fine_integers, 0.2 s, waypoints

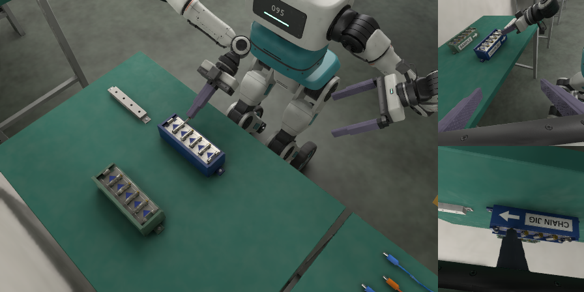R 538 -10 925, 89 0 -46, -1 100 0, 0. L 295 343 1008, 46 -65 -61, -84 -53 -6, 128. Base. Camera 942 495 1790, -37 -36 -86, -68 73 -1
53781,-995,92469,-72,20447,21,0,29518,34301,100832,21903,-12509,11278,12800,0,0,0

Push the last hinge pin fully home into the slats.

56586,-1364,92367,83,20225,-66,0,29773,34303,100735,21914,-12496,11233,12800,-16,0,0
